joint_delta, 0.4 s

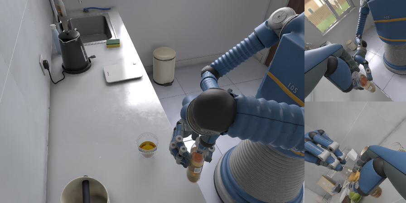R joints 41 16 122 108 -13 37 -42, 703 203 1027, 26 96 -3, 96 -26 6, 43, tips 26 40 197, 36 109 199, 7 108 199, -22 107 193. L joints 114 31 73 61 -33 -91 -83, 704 208 1119, 2 -2 -100, 38 92 -1, 21, tips 26 -50 197, 42 -97 199, 11 -95 199, -19 -69 90. Torso joints 198. Camera 972 590 1702, -20 -70 -69, -96 28 0

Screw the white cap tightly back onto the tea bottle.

R501500500500503499501485t504546485i500474492m500486496r500496499 L480432506402500376369485t502473492i497516494m499512495r500500500
